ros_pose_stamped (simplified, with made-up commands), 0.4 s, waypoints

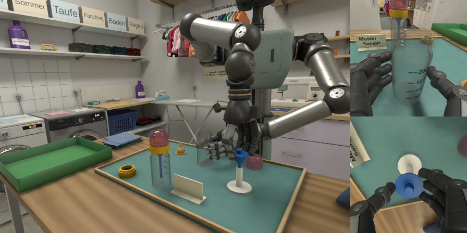R 643 -97 124, 1 0 -100, -81 58 0, 45, tips 0 -31 146, 23 25 147, 0 31 148, -23 25 147. L 486 -210 69, 72 -68 -17, -69 -73 0, 56, tips 0 39 146, 23 -35 147, 0 -35 147, -23 -35 147. Base. Camera 1219 -114 337, -94 -27 -19, -27 96 -5
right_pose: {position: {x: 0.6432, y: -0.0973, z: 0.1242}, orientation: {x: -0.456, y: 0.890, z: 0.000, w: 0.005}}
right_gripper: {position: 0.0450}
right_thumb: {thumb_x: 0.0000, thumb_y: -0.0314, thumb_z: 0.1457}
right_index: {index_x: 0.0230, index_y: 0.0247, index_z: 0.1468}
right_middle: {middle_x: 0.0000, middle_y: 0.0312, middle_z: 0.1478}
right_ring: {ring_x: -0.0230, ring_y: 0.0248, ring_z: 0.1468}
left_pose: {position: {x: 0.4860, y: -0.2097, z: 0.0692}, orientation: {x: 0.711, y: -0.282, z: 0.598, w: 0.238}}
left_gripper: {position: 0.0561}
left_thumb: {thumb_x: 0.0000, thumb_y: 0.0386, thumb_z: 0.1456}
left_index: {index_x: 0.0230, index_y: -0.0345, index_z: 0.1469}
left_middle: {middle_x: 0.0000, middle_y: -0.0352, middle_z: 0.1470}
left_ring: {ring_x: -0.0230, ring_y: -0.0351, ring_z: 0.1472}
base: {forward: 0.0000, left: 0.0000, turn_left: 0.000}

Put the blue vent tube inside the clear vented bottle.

right_pose: {position: {x: 0.6428, y: -0.0971, z: 0.1395}, orientation: {x: -0.456, y: 0.890, z: 0.000, w: 0.005}}
right_gripper: {position: 0.0303}
right_thumb: {thumb_x: 0.0000, thumb_y: -0.0252, thumb_z: 0.1435}
right_index: {index_x: 0.0230, index_y: 0.0246, index_z: 0.1458}
right_middle: {middle_x: 0.0000, middle_y: 0.0236, middle_z: 0.1455}
right_ring: {ring_x: -0.0230, ring_y: 0.0247, ring_z: 0.1458}
left_gripper: {position: 0.0416}
left_thumb: {thumb_x: 0.0000, thumb_y: 0.0321, thumb_z: 0.1442}
left_index: {index_x: 0.0230, index_y: -0.0336, index_z: 0.1464}
left_middle: {middle_x: 0.0000, middle_y: -0.0332, middle_z: 0.1465}
left_ring: {ring_x: -0.0230, ring_y: -0.0331, ring_z: 0.1467}
base: {forward: 0.0000, left: 0.0001, turn_left: 0.000}
